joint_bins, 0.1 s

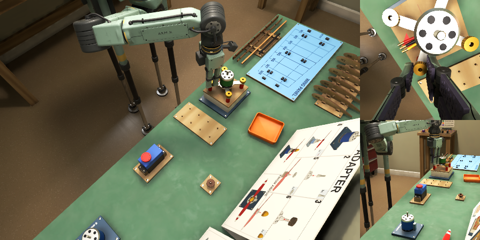R joints 61 114 -73 112 118 -95 161, 640 10 968, 0 0 -100, 97 -26 0, 21. Torso joints 591. Camera 1095 -364 1648, -47 24 -85, 56 83 -8

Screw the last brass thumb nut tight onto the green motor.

125 121 132 128 124 121 95 76 128
